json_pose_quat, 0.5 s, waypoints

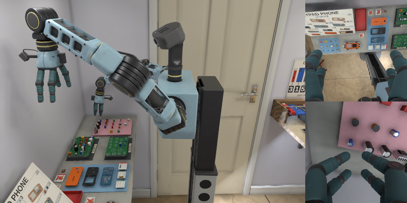R 555 -439 80, 18 8 -98, -33 94 1, 19, tips 18 -17 131, 19 17 132, -19 17 131, -19 -17 131. L 455 295 534, 0 0 -100, 0 -100 0, 112, tips 19 66 131, 19 -66 131, -19 -66 131, -19 66 131. Base. Camera 103 998 813, 4 -91 -41, -100 -5 0
{"right": {"position": [0.555, -0.439, 0.080], "rotation": [0.097, -0.167, 0.981, 0.024], "gripper": 0.019, "thumb": [0.018, -0.017, 0.131], "index": [0.019, 0.017, 0.132], "middle": [-0.019, 0.017, 0.131], "ring": [-0.019, -0.017, 0.131]}, "left": {"position": [0.455, 0.295, 0.534], "rotation": [0.001, 1.000, 0.000, 0.000], "gripper": 0.112, "thumb": [0.019, 0.066, 0.131], "index": [0.019, -0.066, 0.131], "middle": [-0.019, -0.066, 0.131], "ring": [-0.019, 0.066, 0.131]}, "base": [0.000, 0.000, 0.000]}

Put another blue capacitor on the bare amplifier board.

{"right": {"position": [0.563, -0.452, 0.026], "rotation": [0.099, -0.149, 0.984, 0.015], "middle": [-0.019, 0.016, 0.131], "ring": [-0.019, -0.016, 0.131]}}
